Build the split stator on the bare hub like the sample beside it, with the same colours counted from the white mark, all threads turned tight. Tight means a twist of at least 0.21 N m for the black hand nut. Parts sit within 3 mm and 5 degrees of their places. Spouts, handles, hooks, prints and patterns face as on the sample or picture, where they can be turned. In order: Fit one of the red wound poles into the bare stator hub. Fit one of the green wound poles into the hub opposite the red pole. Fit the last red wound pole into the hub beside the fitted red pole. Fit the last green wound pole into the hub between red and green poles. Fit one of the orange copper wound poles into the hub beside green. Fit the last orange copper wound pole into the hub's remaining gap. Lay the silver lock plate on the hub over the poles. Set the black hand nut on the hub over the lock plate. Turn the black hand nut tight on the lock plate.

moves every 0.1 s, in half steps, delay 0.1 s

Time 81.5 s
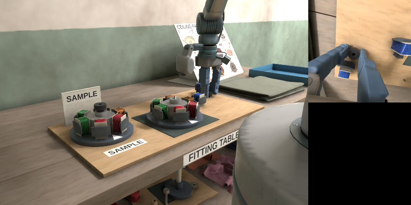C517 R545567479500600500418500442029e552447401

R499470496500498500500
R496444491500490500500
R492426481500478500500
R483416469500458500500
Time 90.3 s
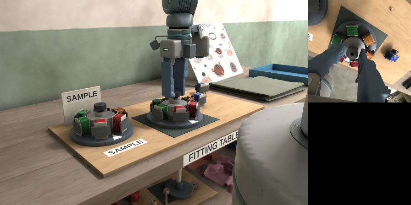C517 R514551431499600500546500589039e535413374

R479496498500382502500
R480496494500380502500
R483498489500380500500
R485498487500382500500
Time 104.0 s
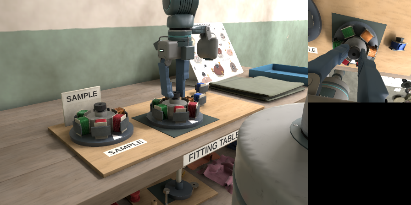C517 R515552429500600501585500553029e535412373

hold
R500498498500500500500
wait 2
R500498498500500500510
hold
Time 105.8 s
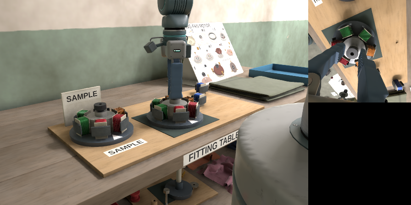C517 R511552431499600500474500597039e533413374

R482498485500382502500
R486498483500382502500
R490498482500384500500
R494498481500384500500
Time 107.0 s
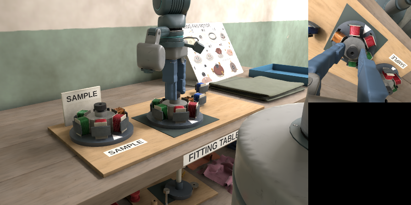C517 R511552422501600499466500406039e532410370

R509496502500450500481
R505496503500476500500
hold
hold
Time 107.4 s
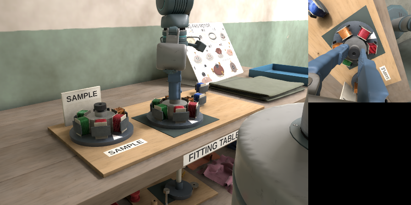C517 R512552423501600499489499401029e533410370

hold
hold
R497498497502518500500
R495498497502538500500
R492498500502568500500
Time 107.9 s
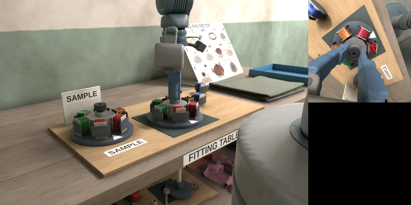C517 R512552423501600499476499403029e533410370

R488498503502592500500
R488498503502598498500
R491498504502590498500
R493498504502574500500
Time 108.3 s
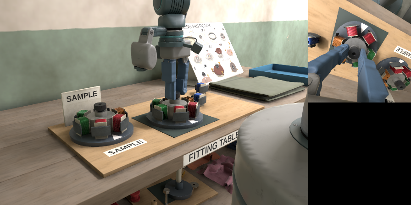C517 R509552424500600498421499439029e532411371

R495498503502562500500
R497498503502556500500
R497498503502554500500
R497498503502554498500
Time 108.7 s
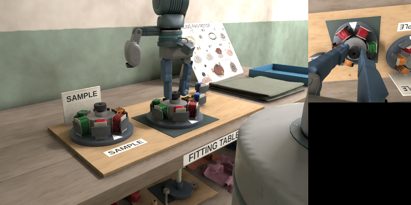C517 R509552426499600499403499477029e532412372

R497498503502554498500
R498498502502554498500
R498498502502554498500
R498498502502554498500
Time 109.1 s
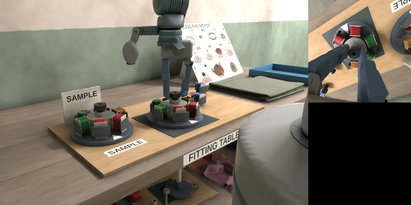C517 R509552427499600499401499517029e532412372

R498498502502554498500
R500498502500554498500
R500498502500554498500
R500498502500554498500
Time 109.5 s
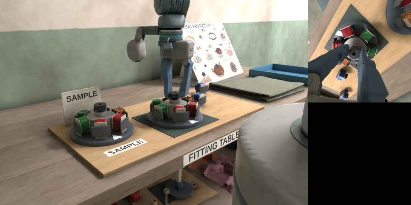C517 R509552428499600499416499554029e532413373

R502498502500554498500
R502498502500554498500
R502498502500556498500
R502498502500556498500
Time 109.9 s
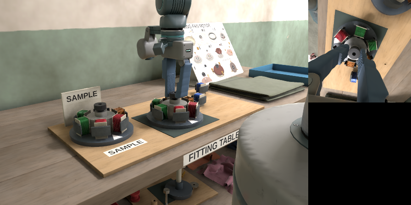C517 R510552429498600500444499583029e533413373

R504498501500554498500
R504498501500554498500
R504498501500554498500
R504498499500554498500
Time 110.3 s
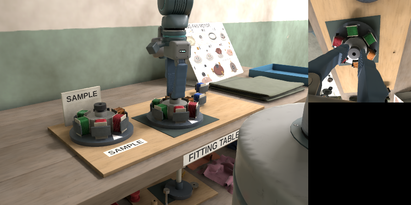C517 R512552430498600501480499598029e534413374

R504498499500554498500
R506498499498554498500
R506498499498554498500
R505498497500554498500
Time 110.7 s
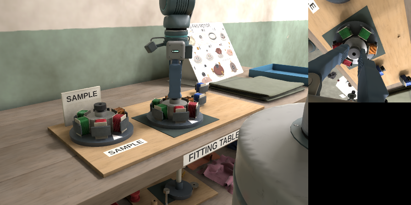C517 R513552430499600501520499598029e534413374

R505498497500554498500
R505498497500556500500
R505498497500554500500
R505498495500554500500
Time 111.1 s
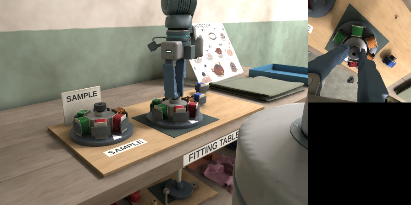C517 R514552429499600501556500583029e535412373

R503498495500554500500
R503498495500548500500
R503498495500538500500
R502498498500522500500
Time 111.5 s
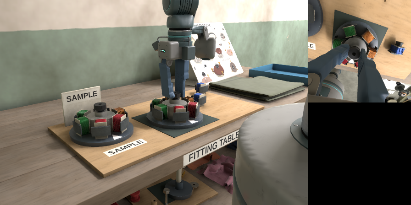C517 R515552429499600501581500559029e535412373

hold
hold
R500498498500500500500
hold
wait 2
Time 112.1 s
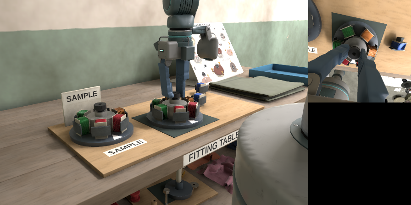C517 R515552428500600501583500555029e535412373

R500498498500500500500
hold
hold
hold
R500498498500500500510
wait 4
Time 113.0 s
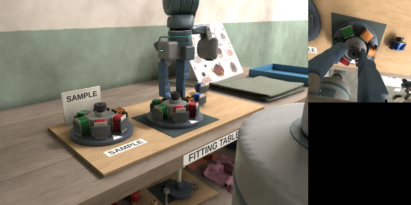C517 R515552429500600501583500555039e535412373

R502498500500492500500
R503498503500480500500
R499498506500458500500
R493496508500434500500
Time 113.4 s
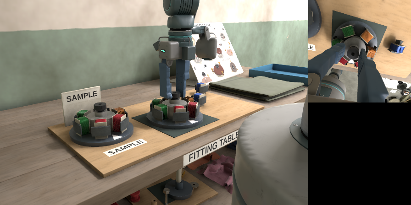C517 R516552430500600501574500568039e536412374

R489496507500414500500
R485498505500402500500
R484498502500398502500
R481498498500396502500
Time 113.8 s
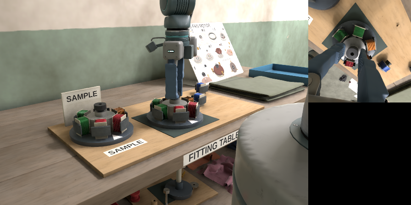C517 R513552431499600500514500599039e534413374

R482496494500394502500
R484498491500394500500
R486498491500400500500
R487498488500408500500
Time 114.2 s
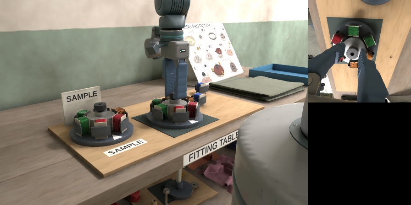C517 R509552430500600500442500581039e532414374

R493496487498428502500
R501496487498452502481
R504498491500474500500
hold
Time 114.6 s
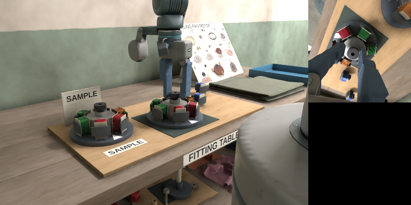C517 R509552428500600499415500553030e532413373

hold
hold
hold
R500498500500518500500
R500498502500536500500
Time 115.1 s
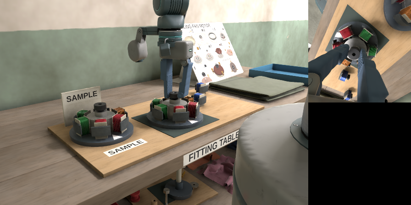C517 R509552428499600499415500553029e532413373

R503498503500546500500
R503498503500552500500
R505498503500556500500
R505498503500556500500
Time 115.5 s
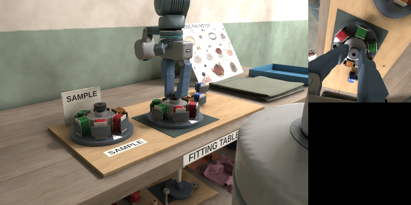C517 R510552429499600500438500579029e533413374

R505498503500554498500
R506498501500554498500
R506498501500554498500
R506498501500554498500
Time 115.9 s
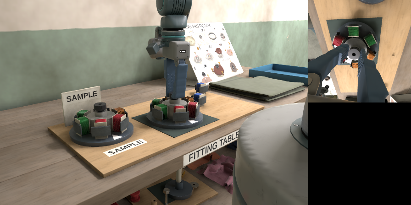C517 R511552430499600500474500597029e534413374

R506498499500554498500
R508498498500554498500
R508498498500554498500
R507498496500554498500
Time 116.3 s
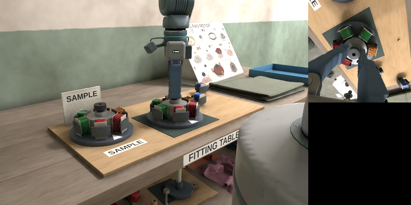C517 R513552430499600500514500599029e534413374

R507498496500554498500
R507498496500554498500
R507498494500554498500
R507498494500554498500
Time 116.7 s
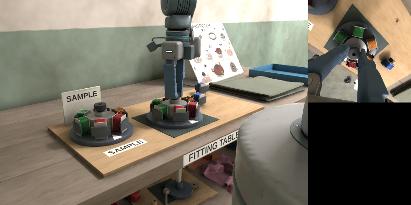C517 R514552430499600501551500586029e535412374

R507498494500554498500
R505498493500552498500
R505498495500542500500
R503498495500528500500
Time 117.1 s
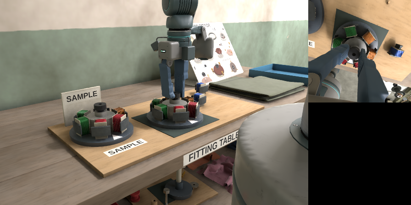C517 R515552429500600501579500561029e535412373

R500498498500488500500
hold
hold
hold
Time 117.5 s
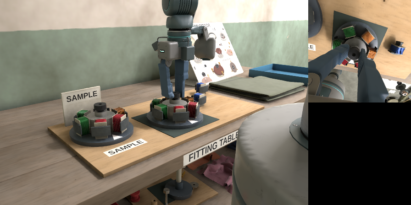C517 R515552429500600501578500563029e535412373

hold
R501498496500504500500
R501498496500510500500
R503498495500516500500
R503498495500516500500
R501498496500512500500
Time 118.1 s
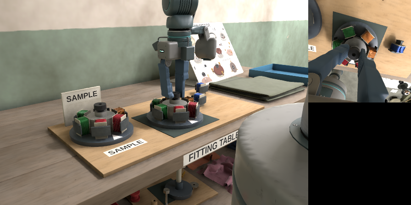C517 R515552429499600501582500557029e535412373

hold
hold
R501498496500502500510
hold
hold
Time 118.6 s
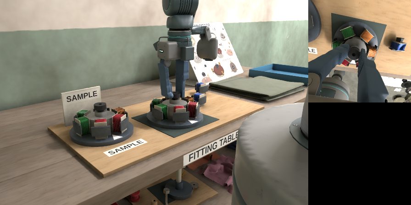C517 R515552429499600501583500555029e535412373

hold
hold
hold
R502488500
R504476501
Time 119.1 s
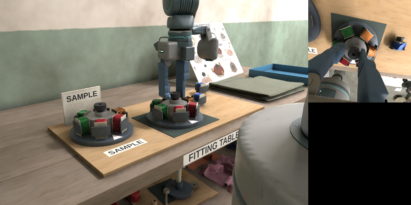C517 R515552429500600501584500555039e536412373

R504458501
R502442500
R500426498
R501422496
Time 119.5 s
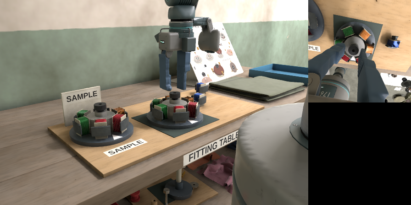C517 R516543429499600501584500554039e538406367

R504434489
R506450480
R511472465
R513486456
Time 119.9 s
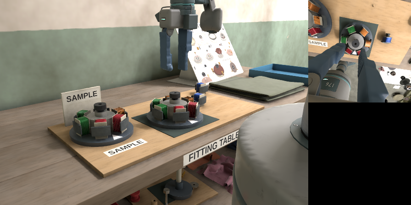C517 R517530427499600501584500554039e541400359

R512494461
R508496474
R505498487
hold
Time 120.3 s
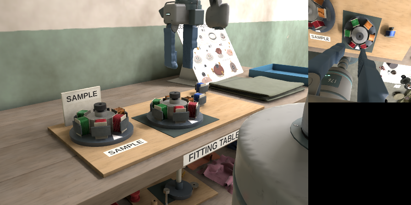C517 R519529420499600501584500555039e542398355

hold
R499498496
hold
hold
hold
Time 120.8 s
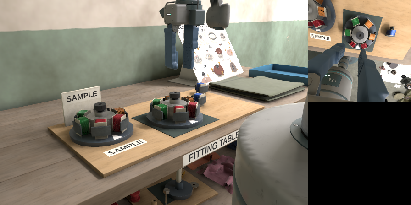C517 R519529420499600501584500554039e542398355

hold
hold
hold
hold
